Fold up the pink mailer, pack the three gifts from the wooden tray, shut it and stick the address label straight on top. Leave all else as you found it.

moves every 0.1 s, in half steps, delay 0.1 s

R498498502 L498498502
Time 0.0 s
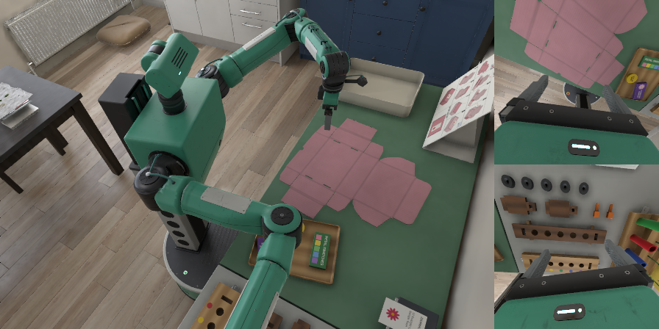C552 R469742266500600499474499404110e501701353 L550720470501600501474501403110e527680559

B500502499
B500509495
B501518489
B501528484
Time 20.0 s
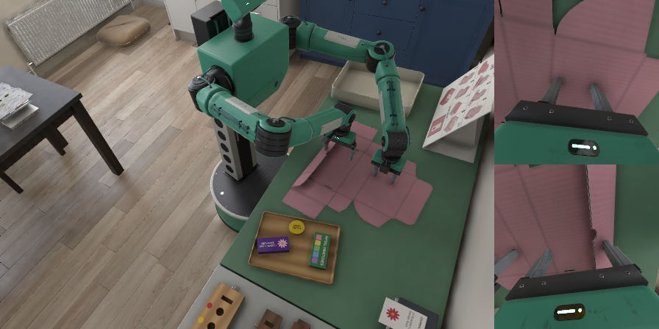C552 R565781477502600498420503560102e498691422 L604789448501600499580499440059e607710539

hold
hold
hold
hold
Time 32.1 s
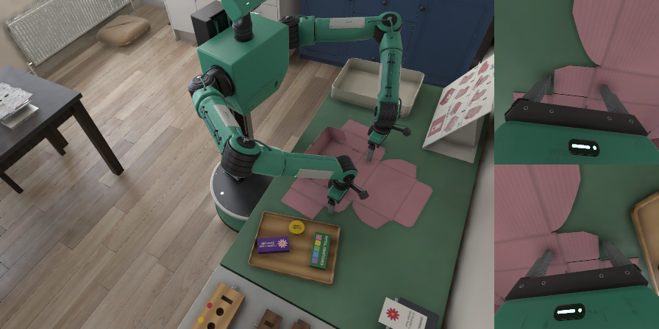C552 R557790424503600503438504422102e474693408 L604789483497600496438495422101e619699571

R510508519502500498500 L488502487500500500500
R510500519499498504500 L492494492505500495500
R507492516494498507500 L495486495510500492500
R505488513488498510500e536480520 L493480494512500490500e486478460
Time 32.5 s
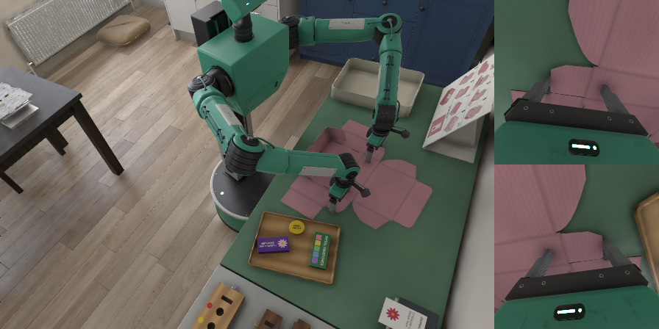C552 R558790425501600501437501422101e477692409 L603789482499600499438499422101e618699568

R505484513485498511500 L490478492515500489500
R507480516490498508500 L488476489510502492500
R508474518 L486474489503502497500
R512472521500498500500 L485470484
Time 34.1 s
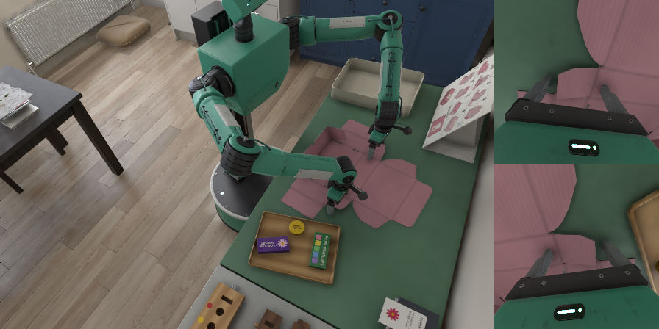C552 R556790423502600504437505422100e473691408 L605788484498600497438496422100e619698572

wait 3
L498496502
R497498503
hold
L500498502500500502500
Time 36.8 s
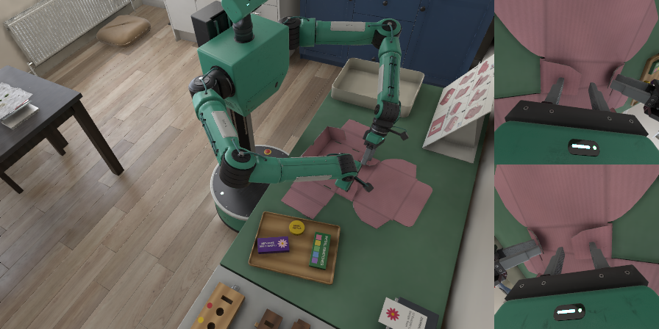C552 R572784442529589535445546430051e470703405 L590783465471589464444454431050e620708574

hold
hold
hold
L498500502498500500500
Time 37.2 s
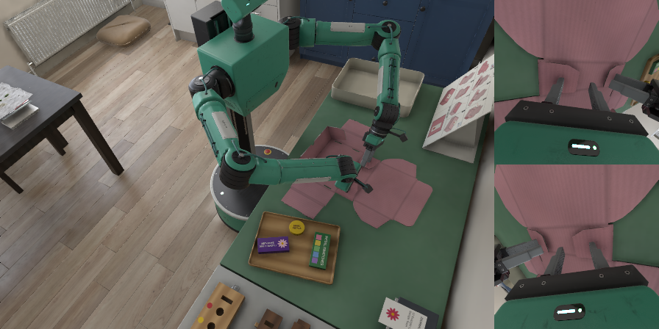C552 R572785443530588536445547431050e470704405 L589784465470588464445453431050e620709574

hold
hold
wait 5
R498500502 L500496502
R495486497497500503500 L503484507504500499500
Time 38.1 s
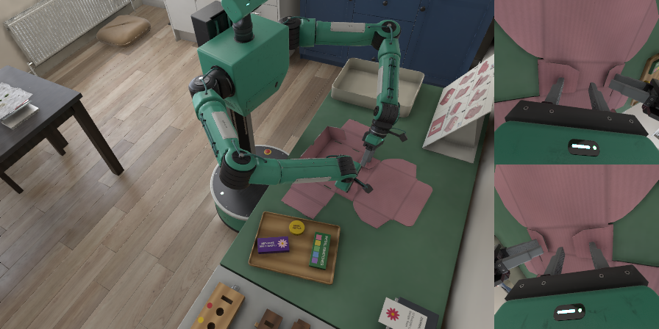C552 R572785443530588536445547431050e470704405 L589784465471588463444453432050e620709574

R490472492492500507500 L508468512507500495500
R483462482488500510500 L514462520513500488500
R477466476480500514505 L517466524520500484505
R473476472475500519500 L520476529525500481500
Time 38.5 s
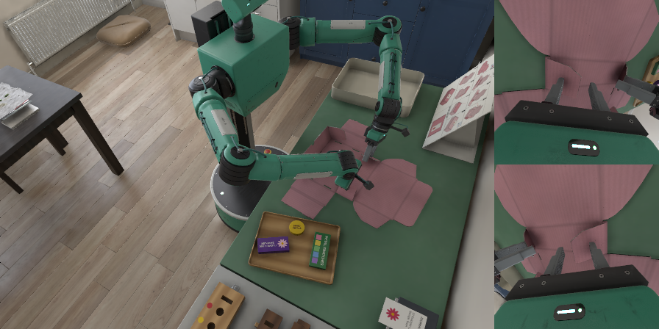C552 R570779440525592530443539428052e470699406 L592778468476592469442461428053e620705575

R472478469472500523517 L523480534528500477517
R468454479470500526500e528428523 L511454535530500476500e486436470
R461426493470500524511 L495428540530500476511e484424472
R432440493478500516500 L491440568520500484500e495444515
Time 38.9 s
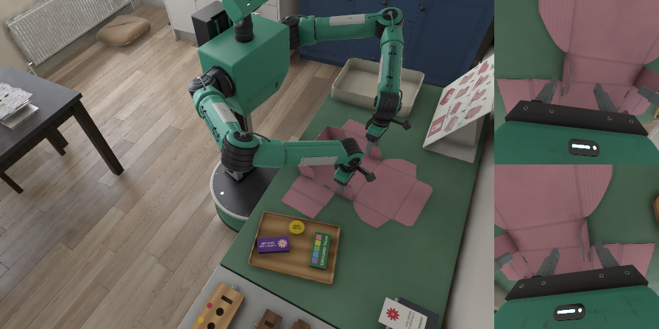C552 R564772435508599511438513423082e474687409 L596771475492599489438486423082e619694570

R405474483490500506510 L495474597510500494511e508476567
R393496474 L502494611
R393500472500500500506 L503502609500500500506
R394512468 L503512607
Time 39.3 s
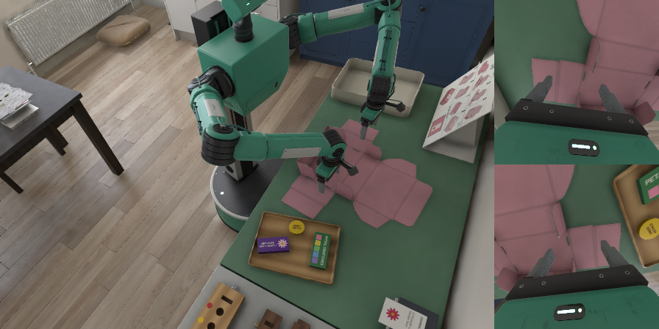C552 R545766431504600504438505422100e461678407 L595765494497600495438494422100e619686582

R402528470e414514483 L506528602
R428556476e446530486 L507556577
R455574482e469560483 L507576551
R478558489e487556487 L505558524
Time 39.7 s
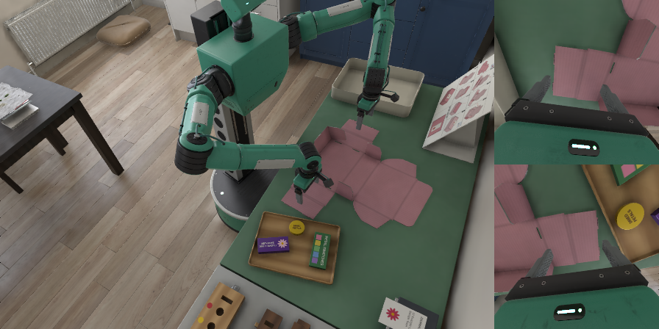C552 R527775425504600504438505422100e443681403 L597774513497600495438494422100e620690602

hold
L498498502
hold
hold
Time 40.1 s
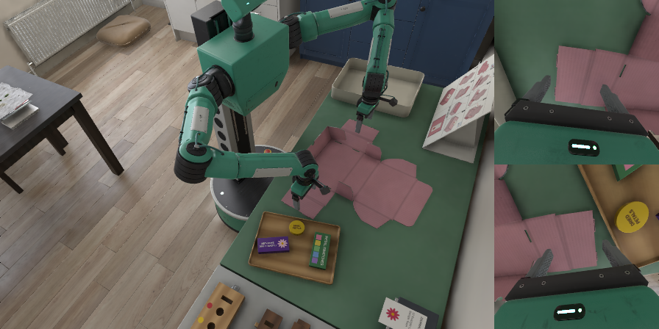C552 R525780424504600504438505422100e440687401 L598779515497600495438494422100e620693603

hold
R500500500
R500498500 L498500500
R500498500
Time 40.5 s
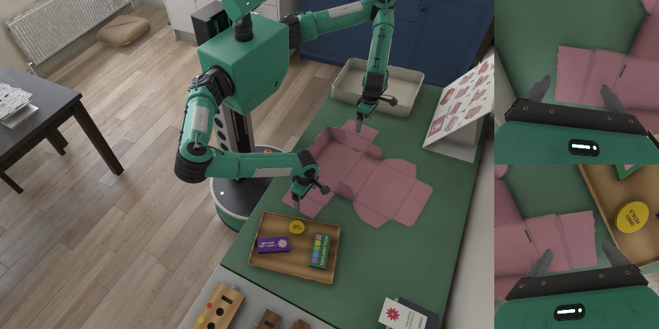C552 R525780424504600504438505422100e441687401 L598779515497600495438494422100e620693603

hold
hold
R500530502 L499528504502500500500
R501556504502498500500 L499554506
R500558502 L499556504e504522482
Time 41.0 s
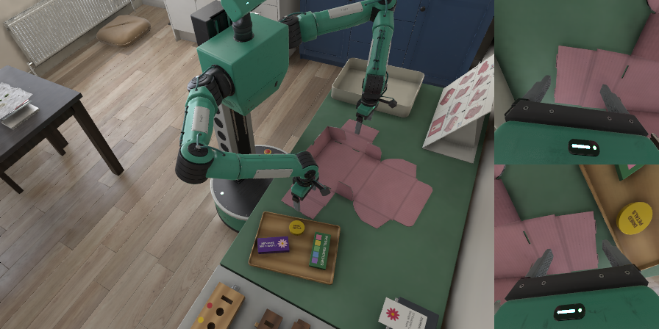C552 R525784424504600504438505422100e441689401 L597783515497600496438495422100e620694603

R500538502 L500538502
R502518509 L493518494498500500500
R507512516502500498500 L488506489498500502500
R510510519504500499500 L485504486
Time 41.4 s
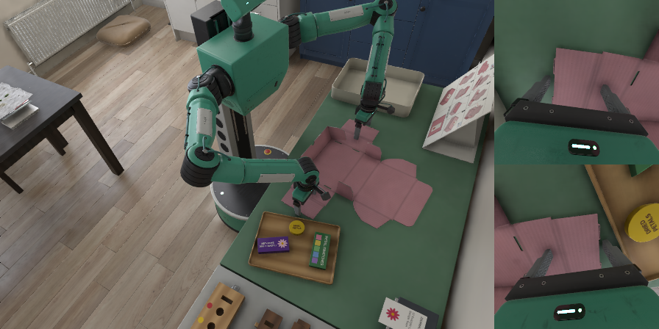C552 R526790424503600503438504421102e445693401 L598789515498600496438496422102e621697600

R510506519502500498500 L487502487500500500500
R509500516500500502500e525492506 L490496492505500497500
R505492513494500507500e533484507 L491488494510500494500e500486463
R505488513488500510500 L492482492512502492500
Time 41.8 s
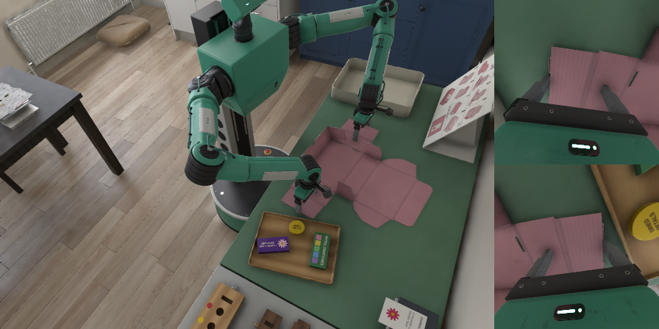C552 R527790426500600500438500422101e448691401 L596789513501600501438501422103e621697596

R507486514483500513500 L490482492515502489500
R507484514483498513500 L488484489515500487500
R509484516482498515500 L488482489517500487500
R510484519483498513500e552498514 L487482485517502487500
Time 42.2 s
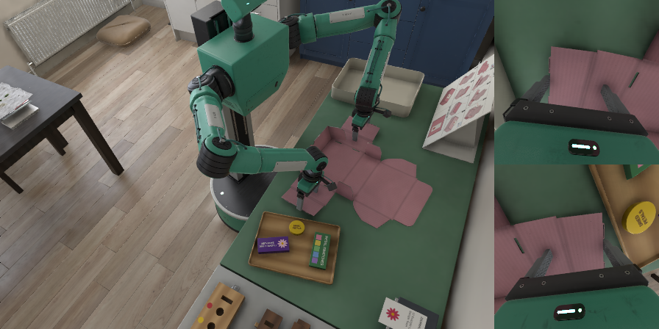C552 R528787427489599487439483423102e457687404 L596786513511598514439518423103e621692586

R512484521485500511500e548508513 L485482482515502487500
R516484522488500510507e548506515 L482482480513502488500
R514484521492498507500e536500512 L483484482508502493500
R503488507508498493500 L496490499490502506500
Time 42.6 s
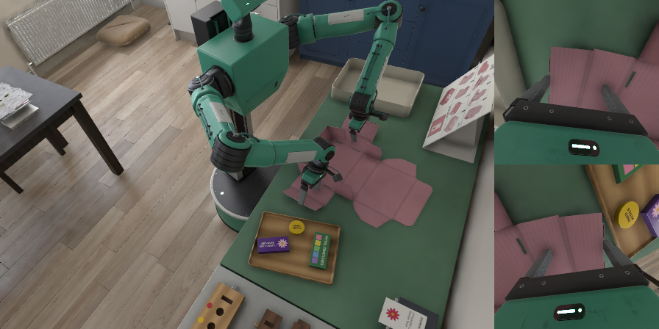C552 R529783428479594474441466427103e468685407 L594782511521594527442534426103e618688573

R488496489525498481500 L511496517475500519500
R478508477530500476500 L519506527468500524500
R475516474528500477510 L518516529468500524500
R482530480528500477500 L514530521471500522500e506534595
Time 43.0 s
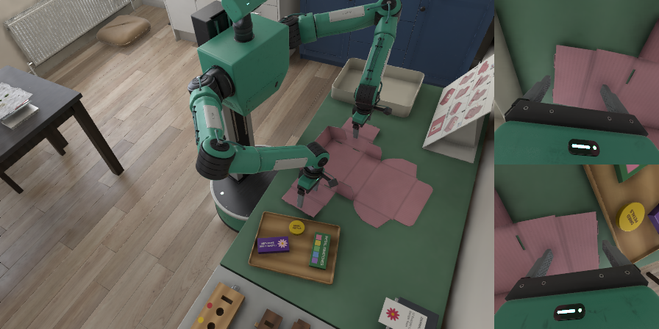C552 R527784426491599488439485422109e456688403 L597783514510599512438515423100e620690585

R492536490527500479490 L508536512473500521500
R497524497517502487500 L502524502483500513500
L500510502
R500498502
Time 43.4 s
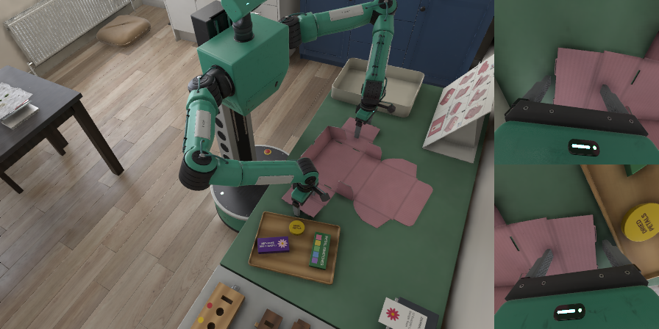C552 R525790423502600504438504422100e442695400 L598789516497600496438496422100e621696601

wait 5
R498498502 L498498502
hold
hold
hold
R509504516 L492502492
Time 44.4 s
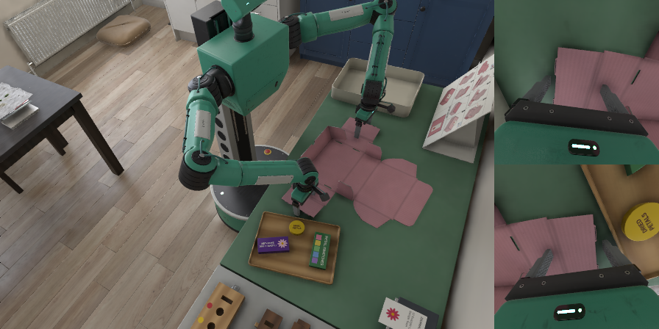C552 R525790424502600503438504422100e442695400 L598789516497600497438496422100e621697601

R518504529498500500500 L483504482502500498500
R517490526488500508500 L484490480512500492500
R512472519482500515500 L489468485520500486500
R517452524490498508500e544464512 L480452477510502492500
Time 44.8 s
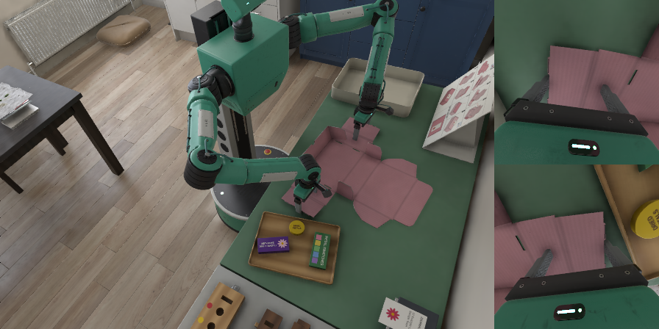C552 R527790427500600500437499422102e448695401 L596789514500600501438501422102e621696595

R523448534505498495500 L472448469495502503500e498474483
R530454541515500487500 L467454464483500511500e499486504
R528466539518500485460 L469466464480500514460e499498506
R506490510510498494460 L493490492490500508460
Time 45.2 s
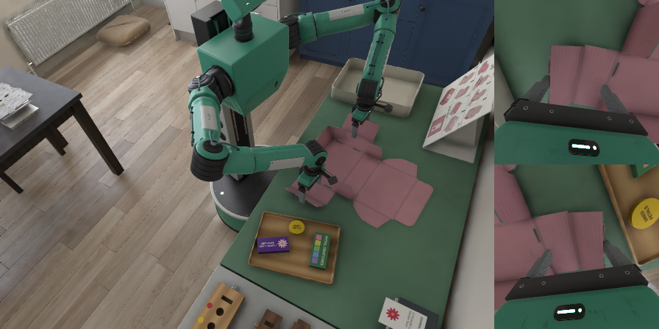C552 R531779432499600498437498422101e452688402 L592778509502600502438503422101e620690590

R482508480500498502467 L518506522502500498460
R478512479 L517510526
hold
R496500499
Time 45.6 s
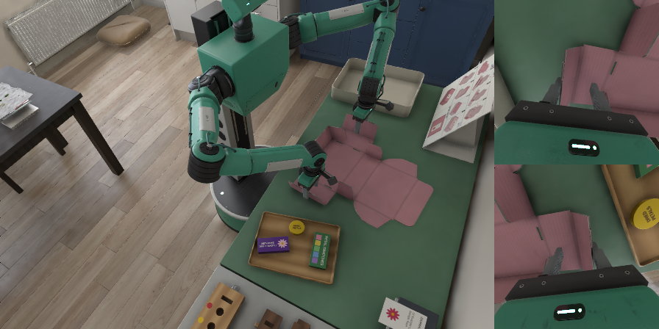C552 R531779431500600500438500422056e449689402 L593778510500600500438500422056e621691593

R500498500498500500460 L498498502500500500460
R500498500498500500460 L498498500500500500460
R500500502500500500465 L498500500500500500465
hold
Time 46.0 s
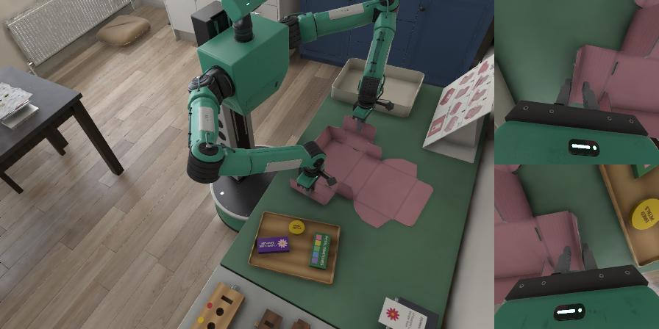C552 R530779431500600500438500421016e449689402 L593778510500600500438500422016e621691594

hold
R500498502
R500496502 L498500500
R501484504498500502500 L496486499500500498500
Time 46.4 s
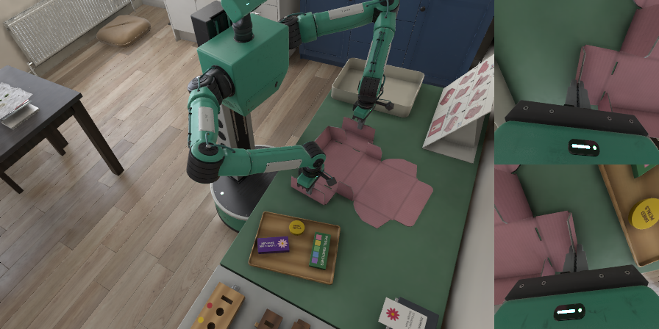C552 R530780431500600500438500422002e449689402 L593778510500600501438500422002e620691593

R505468507497500503500 L495470495503500497500
R507454514495500503500 L490456490505502497500
R512450521495500505500 L483450482505502495500
R520448529493498505500 L477448474505500495500e491466455
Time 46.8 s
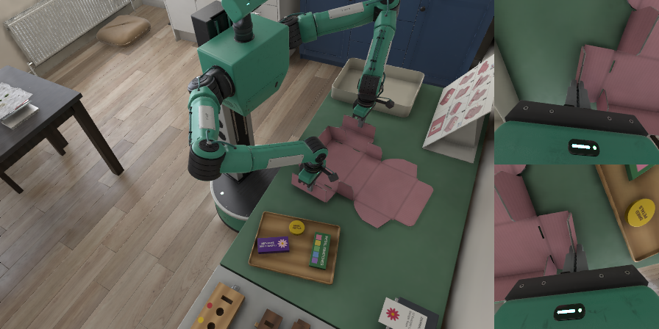C552 R531774432498600498437497422002e450686402 L593773509502600503438504422002e620688591

R527450535493498505500 L471450465505500495500e490464444
R532458542495498505500 L466456460505500495500e488470436
R535466547495498505500 L463466455505502495500e485476429
R536476549495500505500 L461476453505502495500
